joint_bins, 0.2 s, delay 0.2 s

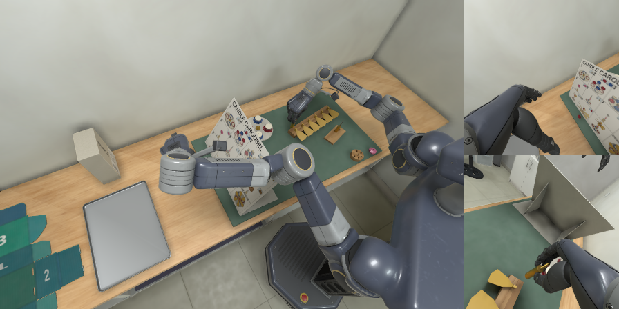R joints 54 77 -73 69 106 -87 -67, 526 -268 139, 0 1 -100, 17 99 0, 8, tips 15 34 124, 24 59 126, 7 56 125, -10 42 56, -22 41 51. L joints -8 111 75 59 -55 -107 -57, 602 289 387, 2 -23 -97, -93 35 -10, 96, tips 15 12 123, 21 -106 124, 4 -106 125, -13 -107 122, -28 -104 102. Torso joints 536. Base. Camera 297 474 981, 32 -40 -86, -74 -67 4

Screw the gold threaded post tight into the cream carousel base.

98 134 128 94 127 137 128 0 128 128 128 128 128 128 128 128 128 128 128 128 128 128 128 128 128 128 128 128 128 128 255 128 128 128 128 128 128 128 128 128 128 128 128 128 128 128 128 128 128 128
